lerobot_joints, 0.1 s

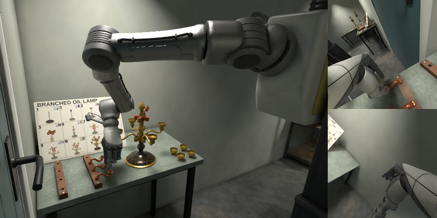R joints 77 71 -50 110 -103 80 -141, 585 -205 488, 0 -6 -100, 96 28 -2, 104, tips 9 -10 133, 25 112 135, 7 113 135, -11 113 131. L joints 59 74 -98 95 101 -79 -144, 429 540 86, 3 14 -99, 99 9 4, 13, tips 15 -30 134, 16 -71 136, 6 -47 80, -11 -43 71. Torso joints 808. Base. Camera -319 668 543, 86 -43 -28, -43 -90 5
{"right_j1.pos": 77.1, "right_j2.pos": 71.5, "right_j3.pos": -50.0, "right_j4.pos": 110.3, "right_j5.pos": -102.8, "right_j6.pos": 80.2, "right_j7.pos": -140.5, "right_grip.pos": 100, "right_thumb_x.pos": 8.8, "right_thumb_y.pos": -10.0, "right_thumb_z.pos": 133.1, "right_index_x.pos": 24.9, "right_index_y.pos": 112.3, "right_index_z.pos": 134.9, "right_middle_x.pos": 6.5, "right_middle_y.pos": 112.7, "right_middle_z.pos": 135.3, "right_ring_x.pos": -11.4, "right_ring_y.pos": 113.1, "right_ring_z.pos": 131.3, "left_j1.pos": 59.1, "left_j2.pos": 73.6, "left_j3.pos": -98.4, "left_j4.pos": 94.5, "left_j5.pos": 101.0, "left_j6.pos": -78.9, "left_j7.pos": -144.2, "left_grip.pos": 13, "left_thumb_x.pos": 15.1, "left_thumb_y.pos": -29.5, "left_thumb_z.pos": 134.2, "left_index_x.pos": 16.5, "left_index_y.pos": -71.2, "left_index_z.pos": 135.6, "left_middle_x.pos": 6.3, "left_middle_y.pos": -47.1, "left_middle_z.pos": 80.5, "left_ring_x.pos": -10.6, "left_ring_y.pos": -43.5, "left_ring_z.pos": 71.1, "t1.pos": 807.5, "forward.pos": 0.0, "left.pos": 0.0, "turn_left.pos": 0.0}

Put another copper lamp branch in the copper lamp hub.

{"right_j1.pos": 77.1, "right_j2.pos": 71.5, "right_j3.pos": -50.0, "right_j4.pos": 110.3, "right_j5.pos": -102.7, "right_j6.pos": 80.2, "right_j7.pos": -140.5, "right_grip.pos": 100, "right_thumb_x.pos": 8.8, "right_thumb_y.pos": -9.9, "right_thumb_z.pos": 133.1, "right_index_x.pos": 24.9, "right_index_y.pos": 112.2, "right_index_z.pos": 134.9, "right_middle_x.pos": 6.5, "right_middle_y.pos": 112.7, "right_middle_z.pos": 135.4, "right_ring_x.pos": -11.4, "right_ring_y.pos": 113.0, "right_ring_z.pos": 131.4, "left_j1.pos": 58.6, "left_j2.pos": 73.3, "left_j3.pos": -98.4, "left_j4.pos": 93.6, "left_j5.pos": 100.9, "left_j6.pos": -78.6, "left_j7.pos": -144.7, "left_grip.pos": 12, "left_thumb_x.pos": 15.4, "left_thumb_y.pos": -31.1, "left_thumb_z.pos": 134.2, "left_index_x.pos": 16.3, "left_index_y.pos": -69.2, "left_index_z.pos": 135.6, "left_middle_x.pos": 6.2, "left_middle_y.pos": -46.9, "left_middle_z.pos": 80.5, "left_ring_x.pos": -10.6, "left_ring_y.pos": -43.8, "left_ring_z.pos": 70.4, "t1.pos": 807.4, "forward.pos": -0.1, "left.pos": -0.1, "turn_left.pos": 0.0}
